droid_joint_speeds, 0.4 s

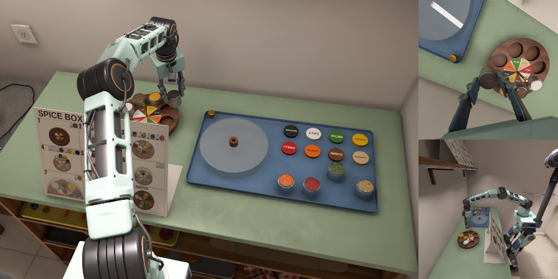R joints -23 63 -30 55 32 65 -47, 700 119 125, 6 4 -100, -66 75 -1, 48. Torso joints 395. Base. Camera -165 -257 1043, 59 18 -79, 22 -97 -6

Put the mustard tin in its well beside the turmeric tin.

[-0.03, 0.22, 0.03, -0.38, -0.02, 0.11, 0.23, 0.72, 0.000, 0.000, 0.000, 0.000]
